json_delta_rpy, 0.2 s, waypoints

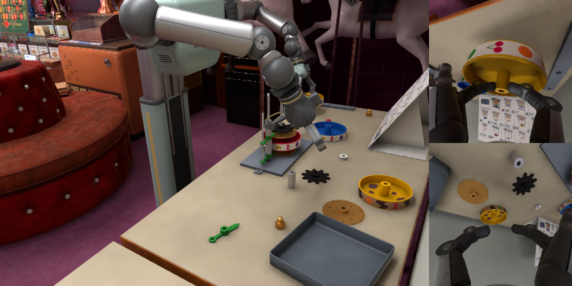R 672 -251 974, 34 36 -87, -64 77 7, 34, tips 0 -26 129, 23 102 129, 0 25 131, -23 103 129. L 405 375 879, 44 -27 -86, 33 94 -12, 17, tips 0 21 130, 23 -89 140, 0 -14 130, -23 -88 140. Base. Camera 942 -1075 1385, -54 73 -43, 82 57 -6

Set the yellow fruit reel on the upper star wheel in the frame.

{"right": {"position": {"x": 0.4, "y": -0.2, "z": -0.1}, "thumb": {"thumb_x": 0.0, "thumb_y": 0.2, "thumb_z": 0.0}, "index": {"index_x": 0.0, "index_y": 0.4, "index_z": 0.3}, "middle": {"middle_x": 0.0, "middle_y": -0.1, "middle_z": 0.1}, "ring": {"ring_x": 0.0, "ring_y": -0.4, "ring_z": 0.5}}, "left": {"position": {"x": 15.8, "y": -35.1, "z": 35.1}, "rotation": {"roll": 0.0, "pitch": 0.1, "yaw": 0.3}, "grip": 0.02, "thumb": {"thumb_x": 0.0, "thumb_y": -19.9, "thumb_z": -13.0}, "index": {"index_x": 0.0, "index_y": 3.7, "index_z": 1.8}, "middle": {"middle_x": 0.0, "middle_y": 26.2, "middle_z": -18.3}, "ring": {"ring_x": 0.0, "ring_y": 3.0, "ring_z": 2.0}}}
